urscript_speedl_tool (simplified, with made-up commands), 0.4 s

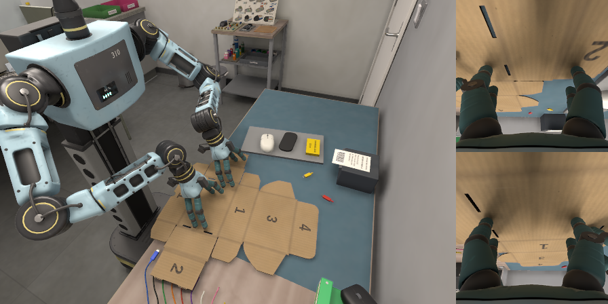R -98 638 452, 37 92 -14, 35 0 94, 112, tips 19 -66 132, 19 66 131, -19 66 131, -19 -67 131. L -15 639 604, 38 91 -14, 35 0 94, 112, tips 18 66 131, 19 -67 131, -19 -66 131, -19 66 131. Base. Camera 1467, -4 67 74, 100 6 0

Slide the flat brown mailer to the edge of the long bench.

right: speedl(in_tool([0.004, 0.000, 0.011, 0.00, -0.01, 0.00]), a=5)
right: rq_move(1)
right: set_thumb([-0.004, -0.002, -0.003])
right: set_index([0.000, 0.000, 0.000])
right: set_middle([0.000, 0.000, 0.000])
right: set_ring([0.000, 0.000, 0.000])
left: speedl(in_tool([0.007, 0.002, 0.010, 0.00, 0.00, 0.00]), a=5)
left: rq_move(1)
left: set_thumb([0.000, 0.000, 0.000])
left: set_index([0.000, 0.000, 0.000])
left: set_middle([0.000, 0.000, 0.000])
left: set_ring([0.000, 0.000, 0.000])
set_base([0.000, 0.000, 0.000])
